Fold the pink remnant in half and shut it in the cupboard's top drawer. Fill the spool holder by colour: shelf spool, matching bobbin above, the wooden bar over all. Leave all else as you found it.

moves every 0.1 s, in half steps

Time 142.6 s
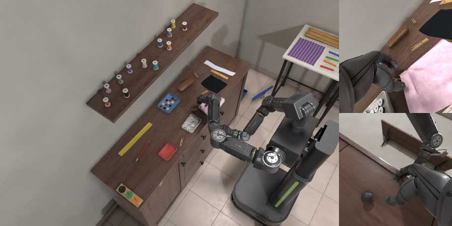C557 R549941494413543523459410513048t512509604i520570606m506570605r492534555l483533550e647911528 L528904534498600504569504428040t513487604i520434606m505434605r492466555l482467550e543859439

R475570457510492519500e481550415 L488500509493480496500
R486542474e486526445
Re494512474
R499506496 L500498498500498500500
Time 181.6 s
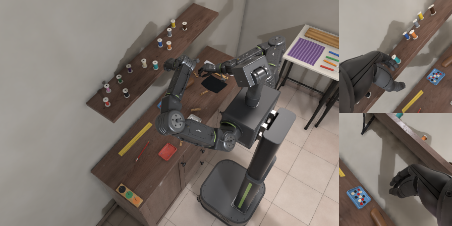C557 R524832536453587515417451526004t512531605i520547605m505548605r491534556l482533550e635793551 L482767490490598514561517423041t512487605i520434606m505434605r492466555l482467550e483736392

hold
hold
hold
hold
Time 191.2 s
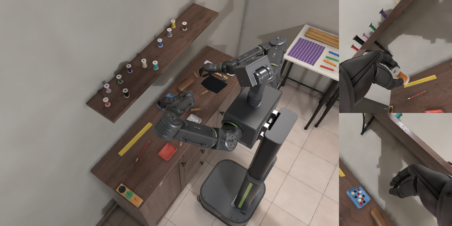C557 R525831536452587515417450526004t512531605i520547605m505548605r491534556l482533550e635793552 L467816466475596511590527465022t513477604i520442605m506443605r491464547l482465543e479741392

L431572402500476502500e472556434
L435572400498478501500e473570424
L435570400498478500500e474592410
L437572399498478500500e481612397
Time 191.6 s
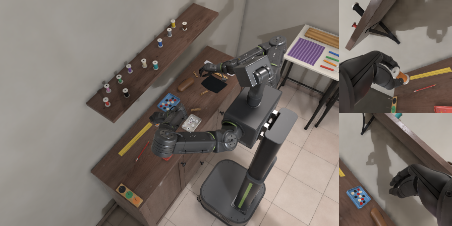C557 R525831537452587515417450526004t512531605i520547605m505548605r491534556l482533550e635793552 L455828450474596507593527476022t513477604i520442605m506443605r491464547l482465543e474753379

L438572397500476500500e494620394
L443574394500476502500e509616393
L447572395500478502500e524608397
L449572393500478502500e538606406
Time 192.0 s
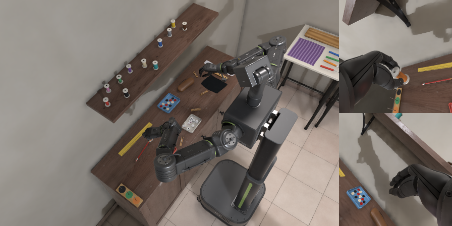C557 R525831536453587515417450526004t512531605i520547605m505548605r491534556l482533550e635793552 L445841433473596504596527489022t513477604i520442605m506443605r491464547l482465543e474773360

L451572394500478502500e547596413
Re500508498 L453572392500478502500e553582424
L455572393500478500500e553560439
L458572391500478500500
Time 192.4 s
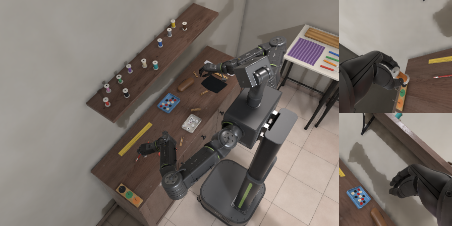C557 R525831536453587515417450526004t512531605i520547605m505548605r491534556l482533550e635794552 L436854415473596500596527501022t513477604i520442605m506443605r491464547l482465543e483788346

L458574391500478500500
L460572392500480502500
L460572392498480501500
L460572392500478502500
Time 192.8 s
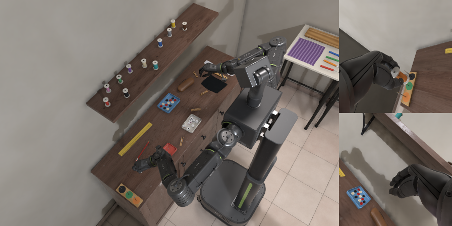C557 R525831536453587515417450526004t512531605i520547605m505548605r491534556l482533550e635794552 L429866396473596497595527512022t513477604i520442605m506443605r491464547l482465543e489792340

L460572392500478500500
L457572393500478500500
L457570395500480500500
L463562405500482502500e481502520
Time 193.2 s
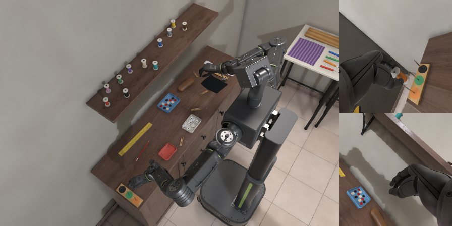C557 R525831536453587515417450526004t512531605i520547605m505548605r491534556l482533550e635794552 L421879378474596494593527524022t513477604i520442605m506443605r491464547l482465543e489793341

L471550421500484502500e483504519
Re498492500 L479534448e486506515
L490518473500494500500e494508509
Le499506504
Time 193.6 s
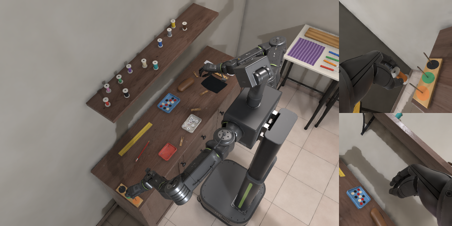C557 R525831536453587515417450526004t512531605i520547605m505548605r491534556l482533550e635793552 L417885369474596492592527529022t513477604i520442605m506443605r491464547l482465543e486794343

hold
hold
hold
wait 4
L503498505
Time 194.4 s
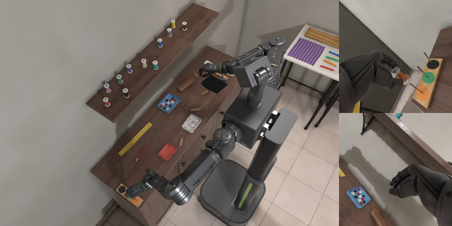C557 R525831536453587515417450526004t512531605i520547605m505548605r491534556l482533550e635793552 L417885369474596492592527530022t513477604i520442605m506443605r491464547l482465543e486794343

hold
hold
hold
hold
L505512497501500496500
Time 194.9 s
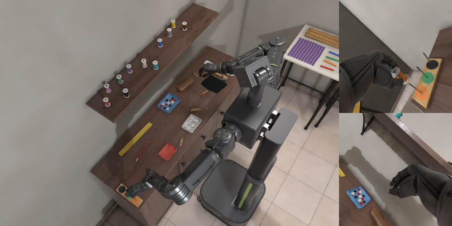C557 R525831536453587515417450526004t512531605i520547605m505548605r491534556l482533550e635793552 L417885370474596492592527530022t513477604i520442605m506443605r491464547l482465543e486794343

L507526496504500493500
L505532495504500493500
L505532497
L502538499
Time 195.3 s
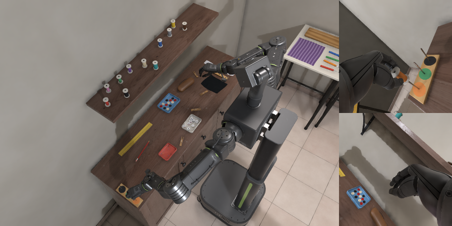C557 R525831536453587515417450526004t512531605i520547605m505548605r491534556l482533550e635793552 L418890369478597493592523530022t513477604i520442605m506443605r491464547l482465543e484795345

L502548500e481528526
L502560500e481538530
L504566499e477542538
L504566501t503486496i499510497r500499500e481542537
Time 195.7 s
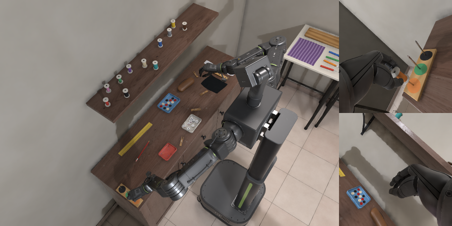C557 R525831536453587515417450526004t512531605i520547605m505548605r491534556l482533550e635793552 L418899369478597494593523530022t513477604i520442605m506443605r491464547l482465543e481801350

L504558501e481538537
L504546501
L502532499
hold
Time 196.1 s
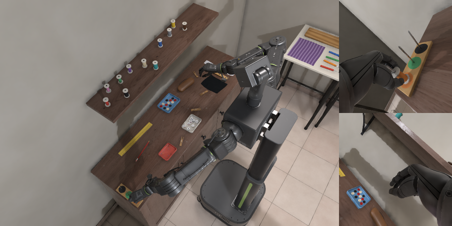C557 R525831536453587515417450526004t512531605i520547605m505548605r491534556l482533550e635793552 L418908369478597494593523530022t515478604i520443605m506444605r491464547l482465543e479806355

Lt500485496m499504499
hold
L502502499
hold
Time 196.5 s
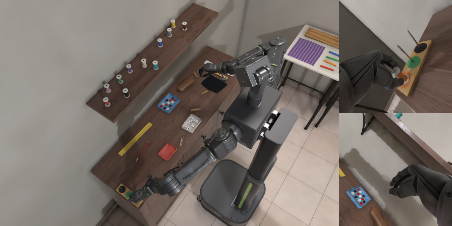C557 R525831536453587515417450526004t512531605i520547605m505548605r491534556l482533550e635793552 L418909370478597494592523530022t514478604i520443605m505443605r491464547l482465543e478807356

hold
Lt500493498i499505499m500503499
Lt500501500i500501500m500501500
Li500499500m500499500
Lt500501500i500498500m500498500
Lt500502500i500498500m500497500
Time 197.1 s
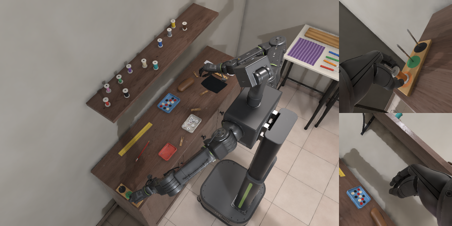C557 R525831536453587515417450526004t512531605i520547605m505548605r491534556l482533550e635793552 L418909369478597494593523530026t514480604i520440605m505442605r491464547l482465543e478807356

Lt500503500i500497500m500497500
Lt500506500i500495500m500495500r500501503l500501503
Li500496500m500495500
Lt499504500r500502506l501502505
Lr500500503l500500503
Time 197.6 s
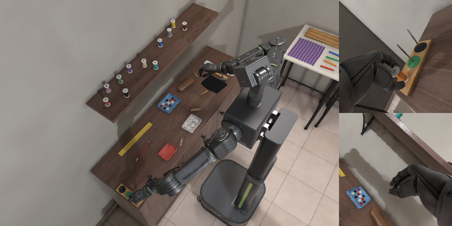C557 R525831536453587515417450526004t512531605i520547605m505548605r491534556l482533550e635793552 L418909369478597494592523530037t513485604i520436605m505436605r491465550l482466546e478807356

Lr500499503
Lr500500502l500500501
Lr500500502
hold
Lr500500501l501500501
Lr500501501
L502492500
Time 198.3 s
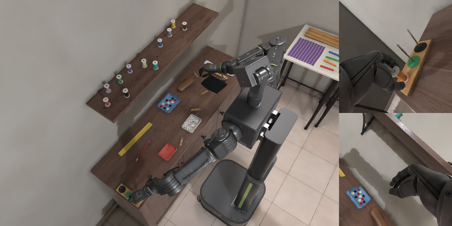C557 R525831536453587515417450526004t512531605i520547605m505548605r491534556l482533550e635793552 L418909369478597494592523530038t513486604i520436605m505435605r491465555l482467549e478807356

L502466500
L502434500l500501501
L503402503
L505384512500504498500t500501500i500499500m501499500
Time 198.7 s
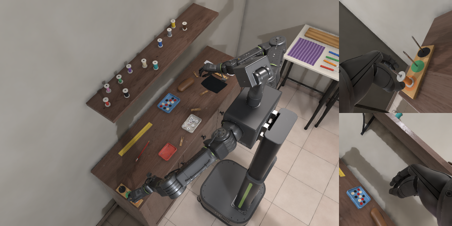C557 R525831536453587515417450526004t512531605i520547605m505548605r491534556l482533550e635793552 L418900370478597493592523530038t513486604i520436605m505435605r491466555l482467550e481801350

L509378531500512498500
L514382555501522496500
L516388572501528496500
L518390580501530496500
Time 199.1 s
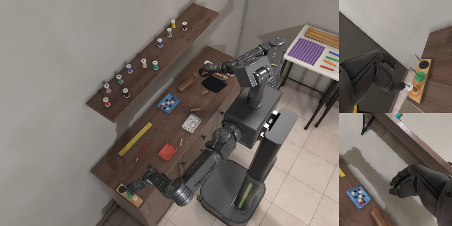C557 R525831536453587515417450526004t512531605i520547605m505548605r491534556l482533550e635793552 L420881377479598495595522521040t513487604i520435605m506435605r491466555l482468550e488793341

L520392583501532496500
L520392583501532494500
L520392583499532494500
L519392585499532494500
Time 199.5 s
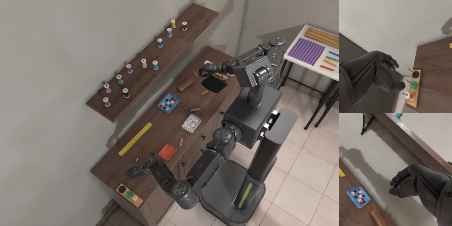C557 R525831536453587515417450526004t512531605i520547605m505548605r491534556l482533550e635793552 L423863391481598499598519504040t513487604i520435605m506434605r491466555l482468550e493790337

L520392583501532496500
L522392583501532496500
L524392582501530496500
L526392580501530496500
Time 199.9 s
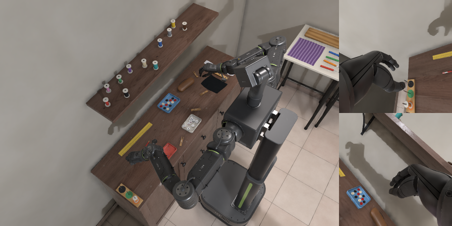C557 R525831536453587515417450526004t512531605i520547605m505548605r491534556l482533550e635793552 L426845405484599502598516486040t513487604i520435605m506434605r491466555l482468550e493788336

L529392579502530499500
L532392575502530500500
L536392574502530500500
L541392571502528500500
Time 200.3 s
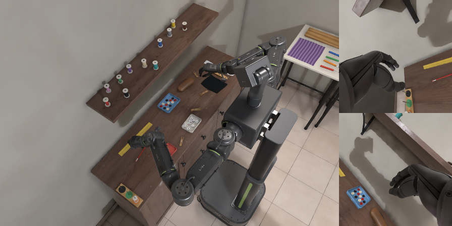C557 R525831536453587515417450526004t512531605i520547605m505548605r491534556l482533550e635793552 L431826418485599505594516470040t513487604i520435605m506434605r491466555l482468550e490787339

L543392570503528503500
L546392568503526505500
L546392568505528505500
L546390566505526505500e464476541
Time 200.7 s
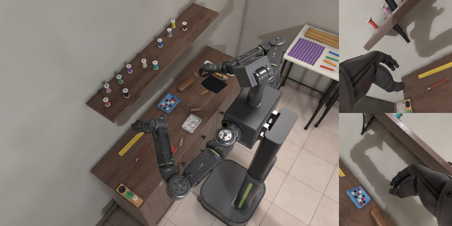C557 R525831536453587515417450526004t512531605i520547605m505548605r491534556l482533550e635793552 L439808430484598509588519456040t513487604i520435605m506434605r491466555l482468550e485786344

L546392566505526505500e465466543
L548392567503526505500e462460547
L548392567503526505500
L548392567503528505500
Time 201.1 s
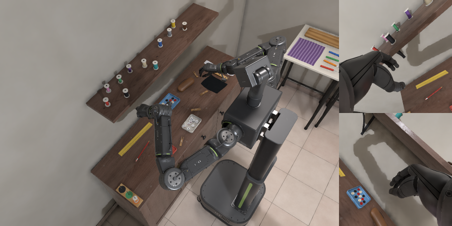C557 R525831536453587515417450526004t512531605i520547605m505548605r491534556l482533550e635793552 L446790442483598514579522443040t513487604i520435605m506434605r491466555l482468550e479779352

L548392567505528505500e475438554
L544392568505526505500e484424552
L528398572505524505500e492414553
L506408579503522505500e496412561
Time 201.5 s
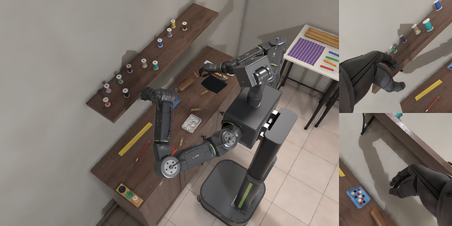C557 R525831536453587515417450526004t512531605i520547605m505548605r491534556l482533550e635793552 L453772454483597518569525432040t513487604i520435605m506434605r491466555l482468550e475768361

L466436584503516505500e492430568
L430462586e485454574
L405486582e477476581
L395498580e475486587
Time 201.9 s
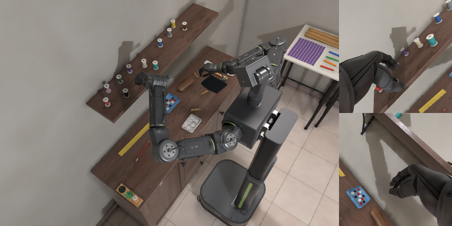C557 R525831536453587515417450526004t512531605i520547605m505548605r491534556l482533550e635793552 L445763469483596520563526427040t513487604i520435605m506434605r491466555l482468550e473758374

L391504577e477496591
L391506577501500502500
L392514575
L396522574
